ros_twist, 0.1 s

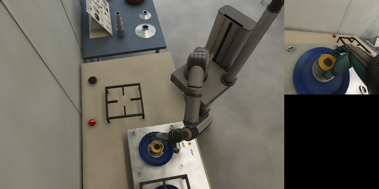R 542 193 143, 40 12 -91, 27 -96 -1, 67, tips 13 0 105, 18 79 105, 4 79 106. Base. Camera 765 376 1181, -30 -39 -87, -78 63 -2

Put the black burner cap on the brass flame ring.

twist: {linear: {x: 0.000, y: -0.037, z: 0.080}, angular: {x: -0.01, y: 0.00, z: -0.09}}
gripper: {position: 0.067}
thumb: {thumb_x: 0.000, thumb_y: 0.000, thumb_z: 0.000}
index: {index_x: 0.000, index_y: 0.000, index_z: 0.000}
middle: {middle_x: 0.000, middle_y: 0.000, middle_z: 0.000}
cmd_vel: {linear: {x: 0.000, y: 0.000}, angular: {z: 0.00}}
